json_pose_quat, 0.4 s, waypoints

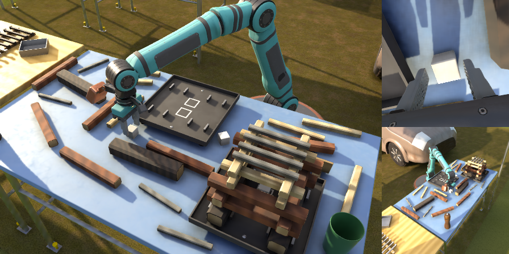R 733 -437 40, 0 0 -100, 99 -11 0, 52. Base. Camera 1443 125 849, -67 -31 -68, -41 91 -1
{"arm": {"position": [0.733, -0.437, 0.040], "rotation": [0.001, -0.746, -0.665, 0.000], "gripper": 0.052}, "base": [0.000, 0.000, 0.000]}

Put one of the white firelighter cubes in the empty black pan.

{"arm": {"position": [0.733, -0.437, 0.020], "rotation": [0.001, -0.747, -0.665, 0.000]}}
